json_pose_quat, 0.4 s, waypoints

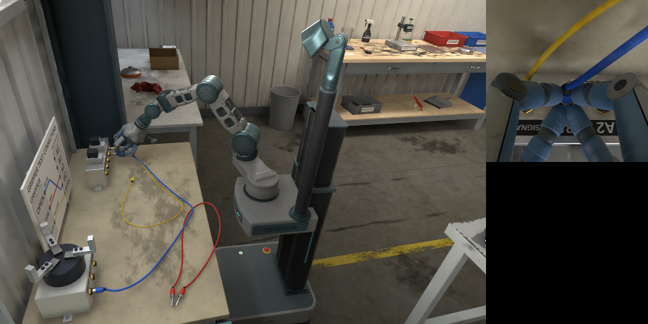R 673 -301 65, 65 7 -75, 46 76 47, 9, tips 0 -19 156, 18 0 156, 0 9 152, -10 0 152. Base. Camera 416 1075 928, -20 -80 -56, -98 19 7
{"arm": {"position": [0.673, -0.301, 0.065], "rotation": [0.316, 0.314, 0.882, 0.151], "gripper": 0.009, "thumb": [0.000, -0.019, 0.156], "index": [0.018, 0.000, 0.156], "middle": [0.000, 0.009, 0.152], "ring": [-0.010, 0.000, 0.152]}, "base": [0.000, 0.000, 0.000]}

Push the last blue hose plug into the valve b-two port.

{"arm": {"position": [0.685, -0.300, 0.064], "rotation": [0.318, 0.313, 0.882, 0.152], "gripper": 0.000, "thumb": [0.000, 0.008, 0.140], "index": [-0.021, -0.001, 0.126], "middle": [0.000, -0.019, 0.129], "ring": [0.020, 0.000, 0.129]}}
